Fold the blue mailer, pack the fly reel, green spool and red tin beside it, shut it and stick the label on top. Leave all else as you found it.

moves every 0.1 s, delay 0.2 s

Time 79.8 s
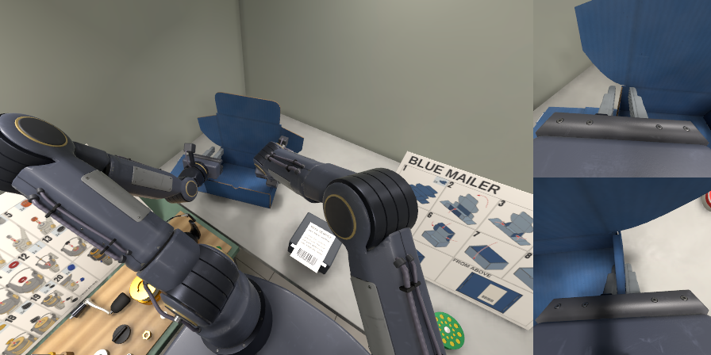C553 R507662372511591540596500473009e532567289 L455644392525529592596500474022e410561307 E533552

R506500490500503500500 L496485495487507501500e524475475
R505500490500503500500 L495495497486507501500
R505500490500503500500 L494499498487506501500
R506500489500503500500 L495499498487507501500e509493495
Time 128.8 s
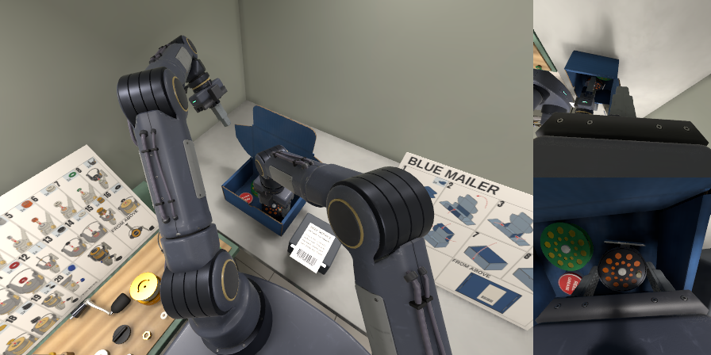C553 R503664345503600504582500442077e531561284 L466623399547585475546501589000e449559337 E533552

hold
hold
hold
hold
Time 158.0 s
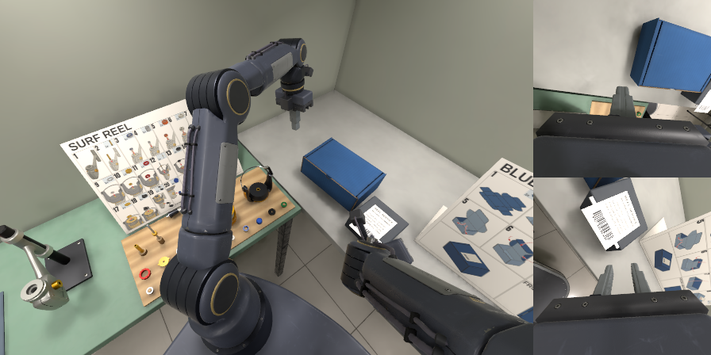C553 R568639301558572538573434515030e538532234 L521628402515598486572479433000e476561342 E533552

R484505513499491487500e479515516
R493502505e494506508
Re499502503
hold
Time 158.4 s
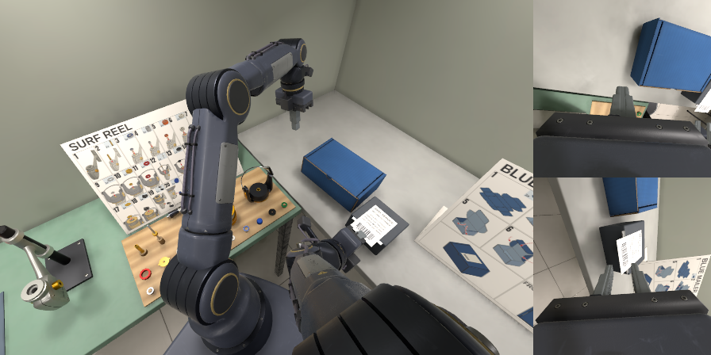C553 R557643311568555548546416530030e515542245 L522628402515598486572479433000e476561342 E533552

hold
R508505504500499500500
R516510509500499500494
R518511510
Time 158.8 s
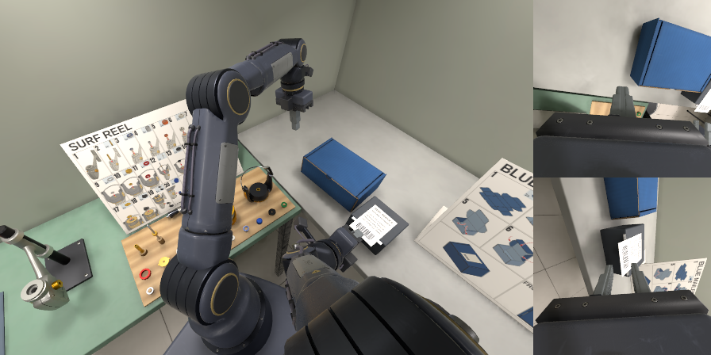C553 R555643312569553550543415531030e515543246 L522628402515598486572479433000e476561342 E533552

R515507509500500500486
R512504507
R508503504500500500470
R504501501
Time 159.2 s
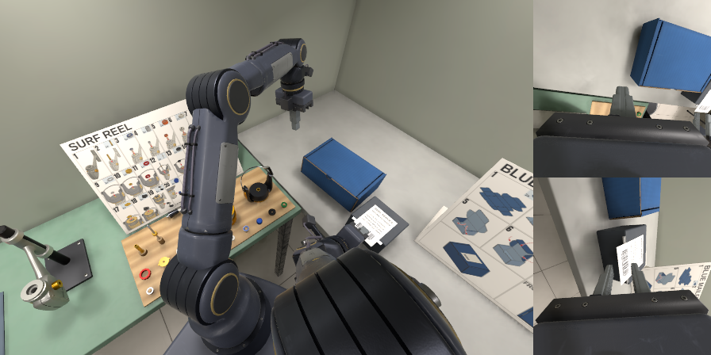C553 R561647316568553550542415531030e513546252 L522628402515598486572479433000e476561342 E533552

hold
hold
hold
hold
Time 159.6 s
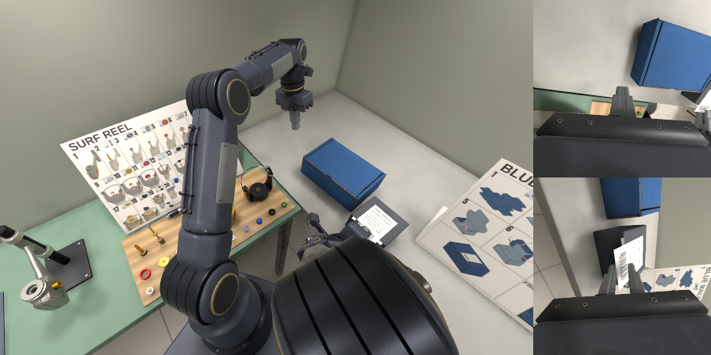C553 R564648318568553550542415532019e513547254 L522628402515598486572479433000e476561342 E533552

R502503500
R501499500
R500494499
R497488497
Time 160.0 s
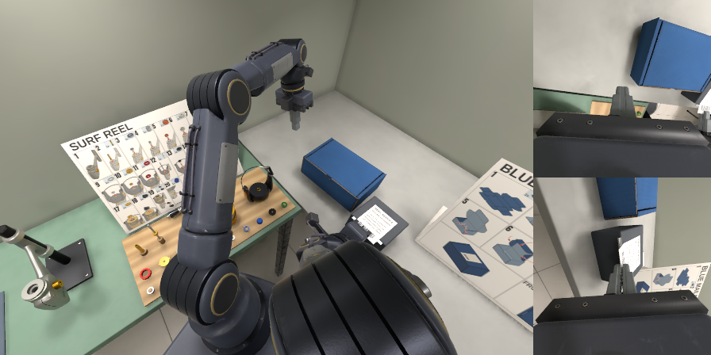C552 R564647318569551551541414530002e513547254 L522628402515598486572479433000e477561342 E533552

R494479495
R492465495
R494456500
R495459515502499499500
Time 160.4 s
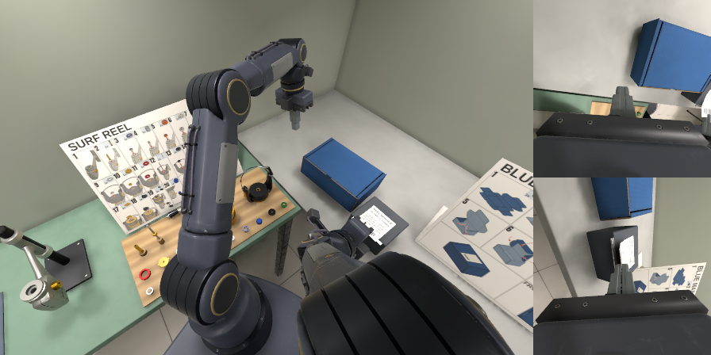C553 R563642317569552550542415531000e518542248 L521628402515598486572479433000e476561341 E533552

R497470531503498497500
R498483548504498495500
R499494559504498494500e478520538
R498501562505498494500
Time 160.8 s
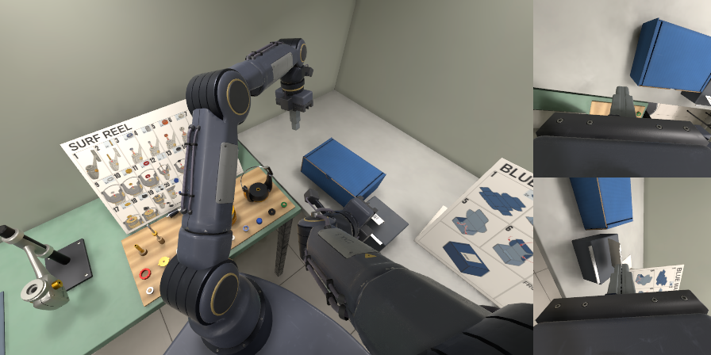C552 R560625323568551552541414531000e527536242 L521628402515598486572479433000e476561342 E533552

R497504564505497494500
R497507560505497495500
R498509555505497495500
R499508542504498496500
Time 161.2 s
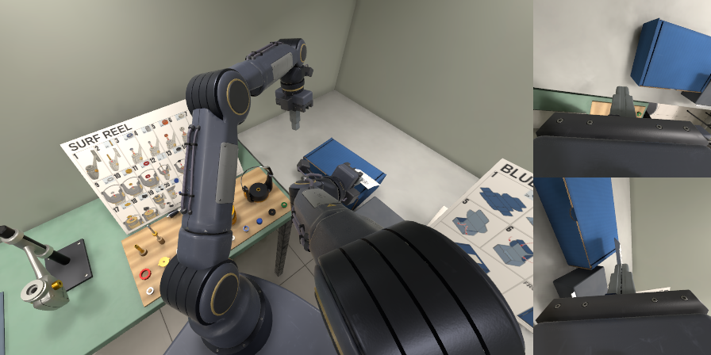C553 R559625349571542557532409526000e519546259 L522628402515598486572479433000e476561341 E533552

R500506527502498498500
R500503513
R500501503501499499500
hold
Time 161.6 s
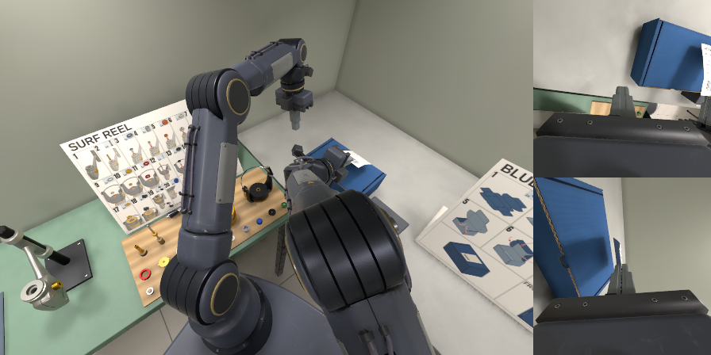C553 R559628367572535560527406523000e516556272 L522628402515598486572479433000e476561341 E533552

hold
R500509498 L509501496500501500500
R500519498 L519502492
R500522499 L534505486500502500500
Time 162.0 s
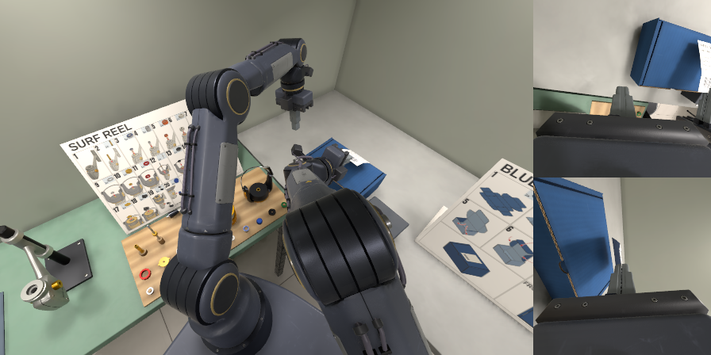C553 R559628369571534561526406522000e516557273 L522628402515598486572479433000e476561341 E533552

R500519499 L546507481500503500500
R499517497 L554508478500504500500
R497516496 L556507478500505500500
R496514496 L558509477500505500500
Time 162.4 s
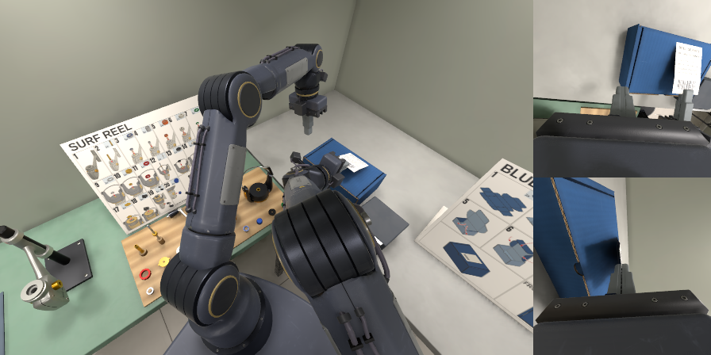C553 R559636369571534561526406522000e513562276 L532630398515598485570479432000e483562341 E533552

R498511497 L556510477501504499500
R499506497 L550515476501503499500
L543518476500502500500
L529518480500501500500
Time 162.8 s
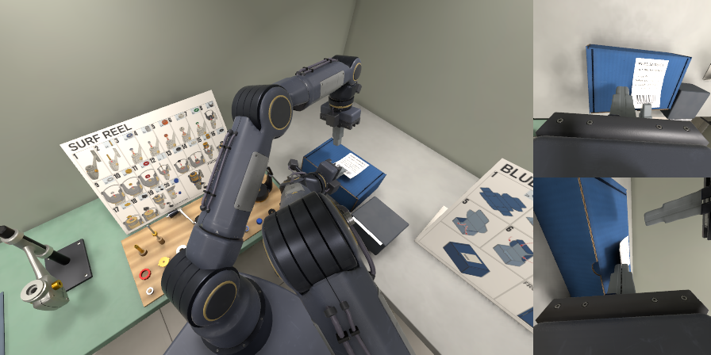C553 R557643368571534561526406522000e510566277 L558635389514598484565479427000e497568340 E533552

L517515485
L506514492
R500499499500501500514 L502515496
L500510499
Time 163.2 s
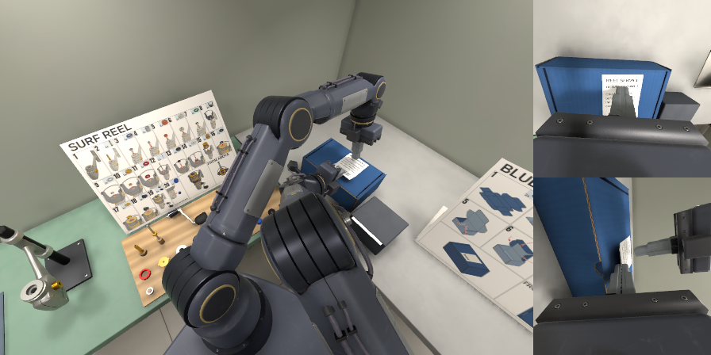C553 R557643367571534561526406522000e510566277 L571642381513598484563479425000e505572339 E533552

hold
hold
hold
hold
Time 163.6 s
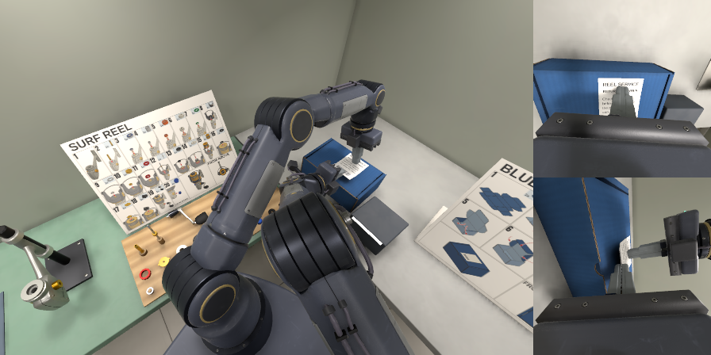C553 R557643368572534561526406522005e510567278 L572646380514598484563479425000e506572339 E533552

hold
Re507497503
Re514495505
Re517494506
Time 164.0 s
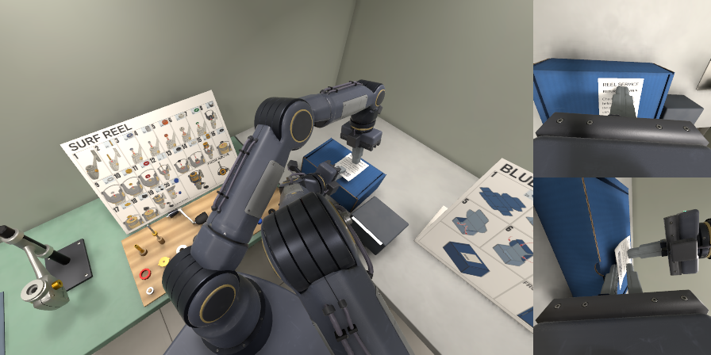C553 R557643368572534561526406522014e510567278 L572646380514598484563479425000e506573339 E533552

R499498498
R497496496
R491497491
R486498487
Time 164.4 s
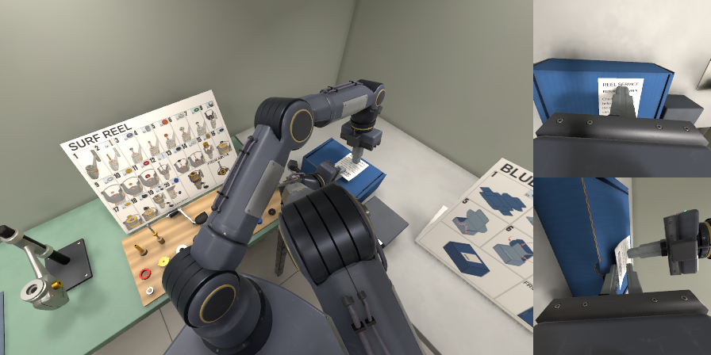C553 R557643368572534561526406522014e515564279 L572646380514598484563479425000e506572339 E533552

R481497483
R480493481500500500540e498490489
R489490481500500501540e505485489 L496496496
R504486483500500501540e508483489 L492490492
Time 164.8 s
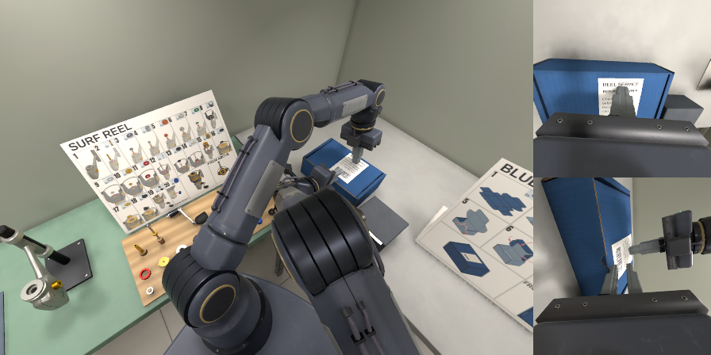C553 R552642363572534561526406522014e512563276 L572646380514598484563479425000e506572339 E533552

R519479477500500500540e512477483 L486490487
R530472468500500499540 L482495483
R539473462500500500540 L485504486
R546476460500500500527 L491511493
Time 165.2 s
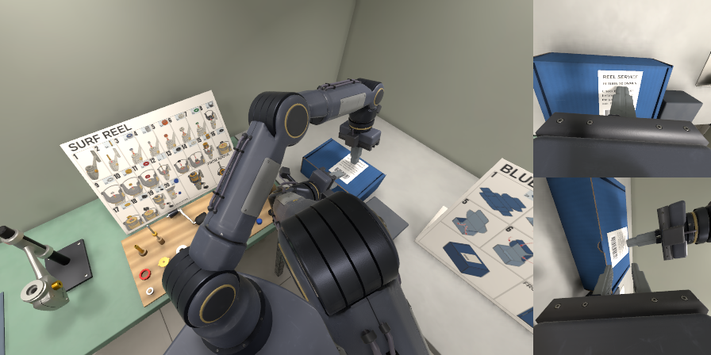C553 R552636355571534561526406522038e515555269 L569644377514598484563479425000e502568338 E533552

R549481460 L493504494
R547484463 L490489491
R538487469 L484487485
R525491479 L480495482
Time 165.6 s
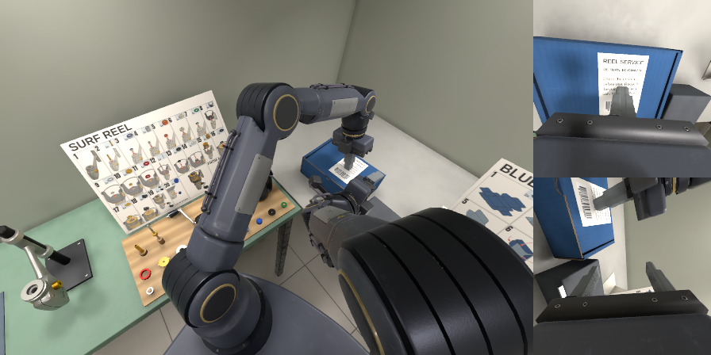C553 R570626339571534561526406523079e526542257 L564646374514598484563479426000e497563337 E533552

R514495489 L483507485
L490514492
L497512497
R499499499
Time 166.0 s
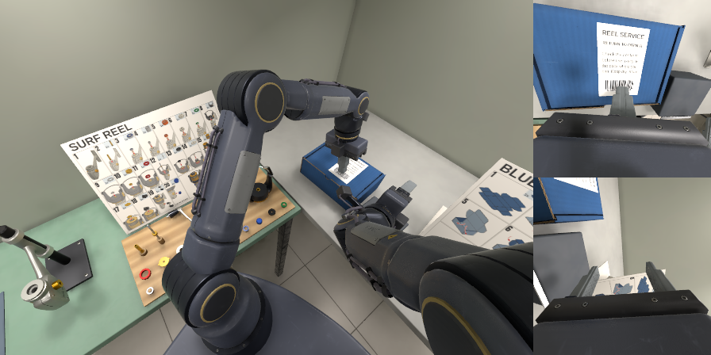C552 R582622330571534561526406522079e535537251 L557644368514598484563479425000e491556334 E533552

L500502499
hold
hold
hold
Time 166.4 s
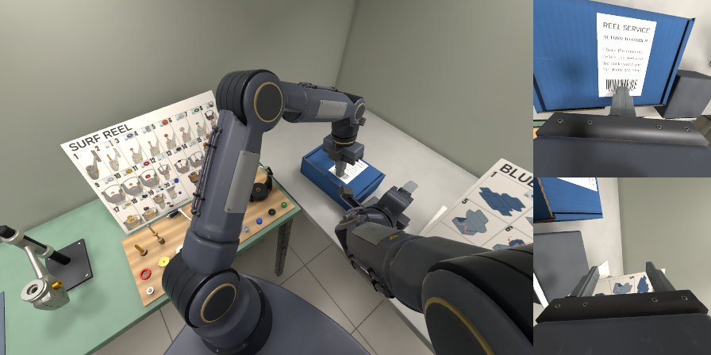C552 R582622330571534561526406522079e535537251 L556647367514598484563479426000e491557334 E533552

hold
R500499500
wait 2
L500493499
L497483501500500500540
R500499499 L490472509500500500540
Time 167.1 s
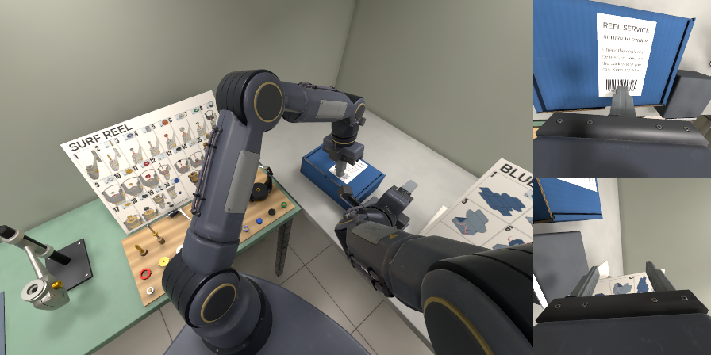C552 R582622330571534561526406522079e535537251 L556647367514598484563479426000e491557334 E533552

L480467517500500500540
L469469527500500500540
L460474534500500500540
R500500499 L456478538500500500540
